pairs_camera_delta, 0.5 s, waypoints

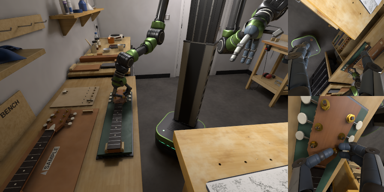R -131 3 906, 14 77 62, 82 -44 36, 11, tips 0 -15 130, 12 14 130, -12 14 130. L 401 -152 588, -22 89 40, -78 8 -62, 126, tips 0 75 145, 12 -74 147, -12 -74 147. Base. Camera 557, -2 -83 -56

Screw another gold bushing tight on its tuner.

R: position x=-2 y=+1 z=+1 rotation rx=-0.5 ry=-7.1 rz=-4.1 grip=-10 thumb thumb_x=+0 thumb_y=+4 thumb_z=-1 index index_x=+0 index_y=-9 index_z=+1 middle middle_x=+0 middle_y=-3 middle_z=+0 | L: position x=+0 y=+0 z=+0 | base forward=+1 left=+0 turn_left=+0.0
